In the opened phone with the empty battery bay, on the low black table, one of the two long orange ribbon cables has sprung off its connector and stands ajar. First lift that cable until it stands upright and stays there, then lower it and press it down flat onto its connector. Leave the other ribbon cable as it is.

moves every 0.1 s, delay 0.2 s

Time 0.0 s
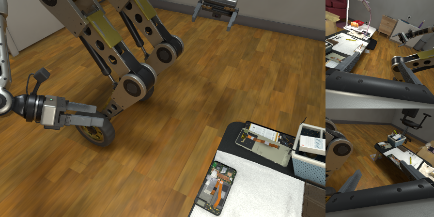C543 R456609360589541522540457419110e400535397 L537584441461529412408490537110e505542530

hold
R500502500 L500502500
R500507500e500508500 L500508500e500508500
R500515500e499516500 L500515500e500516500
R500521500e500521500 L500521500e500521500
R500526500e504523497 L500526500e500522498
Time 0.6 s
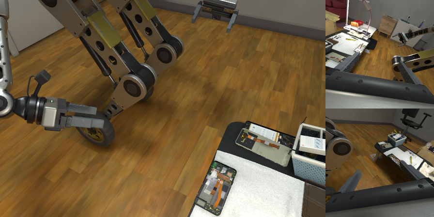C543 R456612360589541522540457419110e401538397 L537587441461529412408490537110e505545530

R500526500e504523497 L500526500e500522498
R500523500e501522499 L500522500e500521500
R500520500e499521501 L500520500e500521501
R500521500e500521500 L500521500e500521500
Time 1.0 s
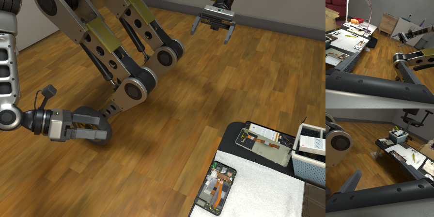C543 R456623360589540522540457419110e402548396 L537598441461528412408490537110e505555530

R500521500e500521500 L500521500e500521500
R500520500e499521500 L500520500e500521500
R500520500e499521500 L500520500e500521500
R500521500e500521500 L500521500e500521500
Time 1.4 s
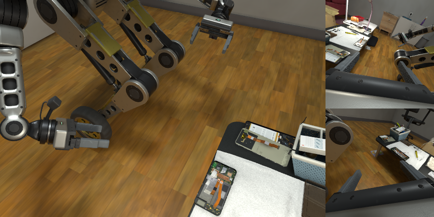C543 R456632360589541522540457419110e402557396 L537607441461529412408490537110e505564530

R500519500e498520501 L500519500e500520501
R500512500e495516504 L500512500e500518503
R500505500e496508503 L500505500
hold
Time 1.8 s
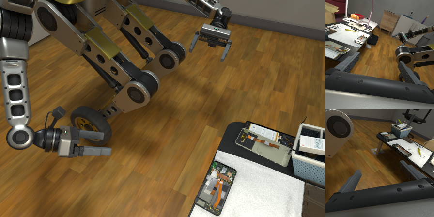C543 R456639360589541522540457419110e401565397 L537614441461529412408490537110e505572530

hold
hold
R501500499500500500460
R507500496501503501460
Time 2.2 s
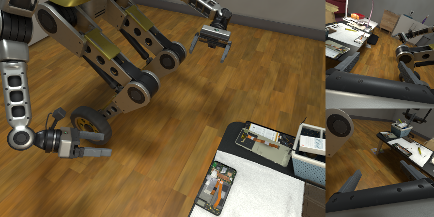C543 R456640360589541522540457419110e400566397 L537614441461529412408490537110e505573530

R515500492503506501460
R523500489504509502460
R529500486506512503460
R532499484507514503470
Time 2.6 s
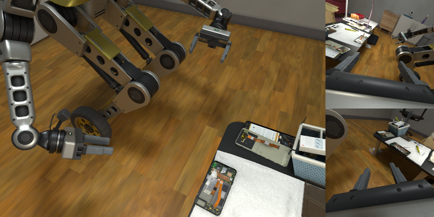C543 R462640357589542517534461415030e402567398 L537614441461529412408490537110e505573530

R532498484507515503500
R530497485507516503500
R528498485507516504500
R528498486507515504500
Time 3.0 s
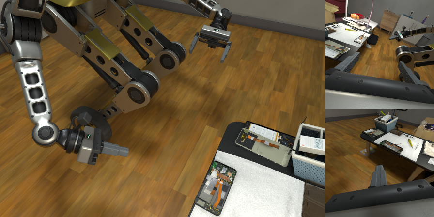C543 R475639350589545502516472405000e405569401 L537614441461529412408490537110e505573530

R528497486507515503500
R528497486507516503500
R527498486507516504500
R528499486507515504500
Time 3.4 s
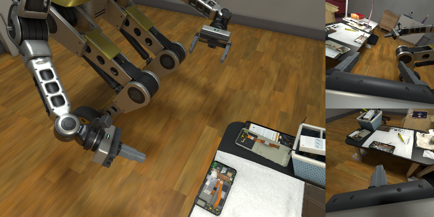C543 R488638344585550487495482402000e408571402 L537614441461529412408490537110e505573530

R528499486507515503500
R529500485507515503500
R530501484507516503500
R531504484507516503500
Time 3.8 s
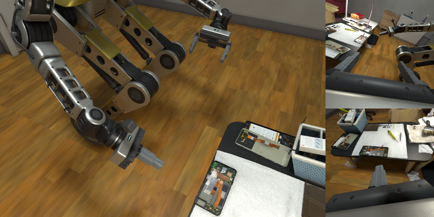C543 R500638338578557474474491404000e412572398 L537614441461529412408490537110e505573530

R530507484507515503500
R525509486506512503500
R519510489505509503500
R513509493
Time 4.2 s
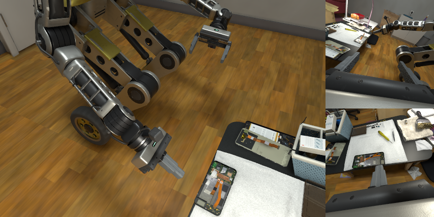C543 R513640332569563464455499411000e430577400 L537614441461529412408490537110e505573530

R509506496501502501500
R504504498
R502503499
hold
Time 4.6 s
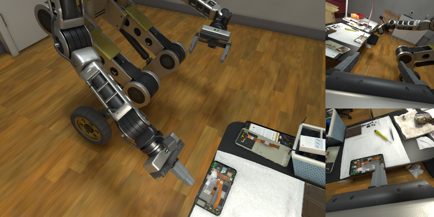C543 R517643330566565463451500413000e437577399 L537614441461529412408490537110e505573530

hold
hold
R504506497500498500500
R509512495500495501500
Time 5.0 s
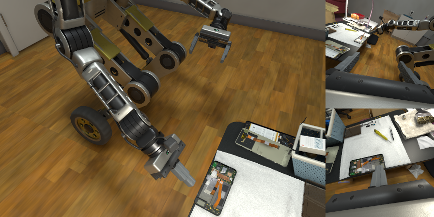C543 R517643329566565463451500413000e437577399 L537615441461529412408490537110e505573530

R513517493501492501500
R514520493501491501500
R512519491501493502500
R513515492500496501500
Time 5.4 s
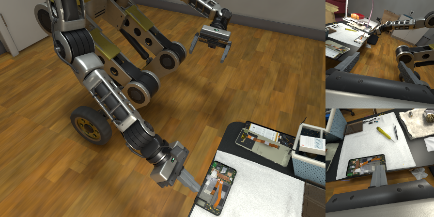C543 R522650327569566470460500408000e442575387 L537614441461529412408490537110e505573530

R514510494
R513505496
R511499498
R508494502
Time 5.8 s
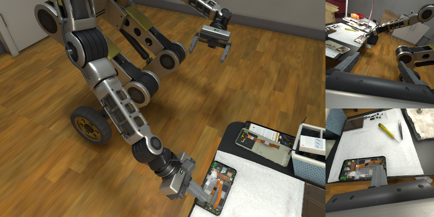C543 R528654324570566472463500407000e453572381 L537615441461529412408490537110e505573530

R507490506e486503502
R505487509e482505504
R507485512
R508485514
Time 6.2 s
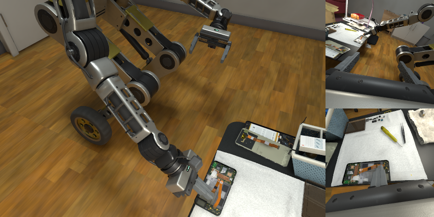C543 R531651326569567472463500407000e449573382 L537614441461529412408490537110e505573530

R509487515
R510489516
R510492518
R510494517
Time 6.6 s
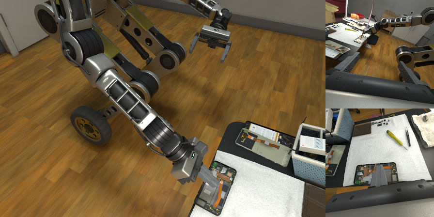C543 R535645333569567472463500407000e447575388 L537615441461529412408490537110e505573530

R509497514
R506498511
R499495507
R492491503
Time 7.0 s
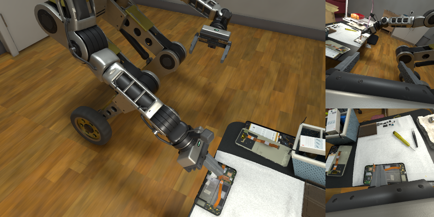C543 R538643339569567472463500407000e448576395 L537615441461529412408490537110e505573530

R490488505e485503508
R490487509
R494490509
R498495508
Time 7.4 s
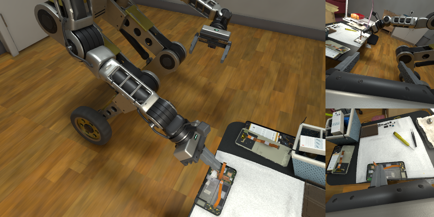C543 R534638341569567472463500407000e443577399 L537615441461529412408490537110e505573530

hold
hold
R500500500
hold
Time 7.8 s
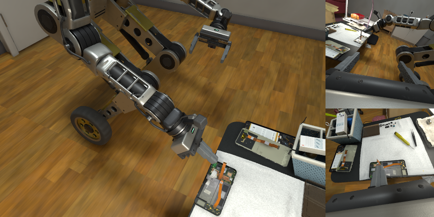C543 R534637343569567472463500407000e442578401 L537614441461529412408490537110e505573530

hold
R500499501 L500499500
Re499508502 Le500506504
R500500500e498513503 Le500511506
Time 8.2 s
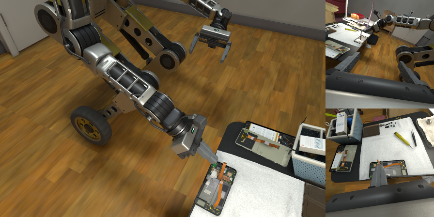C543 R534637344569566472463500407000e442578401 L537614441461529412408490537110e505573531

Re499513503 L500501500e500511505
R501500500 Le500507503
R500501500
hold
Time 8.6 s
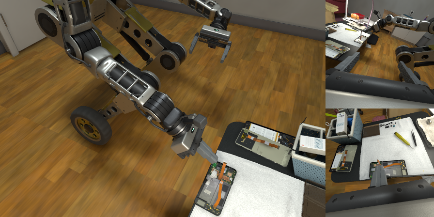C543 R534637344569566472463500407000e441582403 L537615441461529412408490537110e505577533

hold
R500500500 L500500500
hold
R502500502
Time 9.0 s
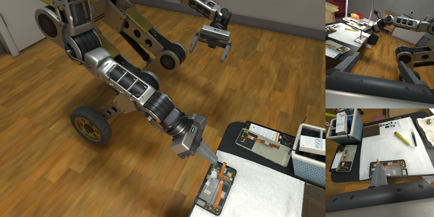C543 R534637344569566472463500407000e441583403 L537614441461529412408490537110e505577533

R508500506e502500498
R514500508e504499494
R518499504e509499492
R518499500
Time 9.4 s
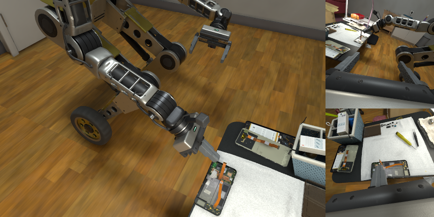C543 R537637346569567472463500407000e442582402 L537614441461529412408490537110e505577533

R514500496
R508500493
R500500490
R494500487e500499494
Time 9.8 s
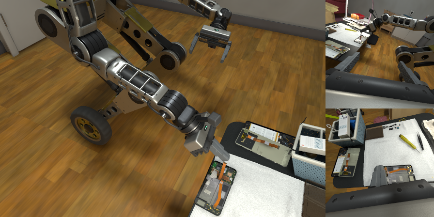C543 R543637344569566472463500407000e447582399 L537614441461529412408490537110e505577533

R490500483e499499494
R489501480
R488505479
R488508480
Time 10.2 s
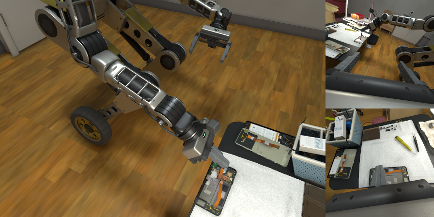C543 R539637337569566472463500407000e446581395 L537614441461529412408490537110e505577533

R489511482
R490514483
R490516484
R492518486
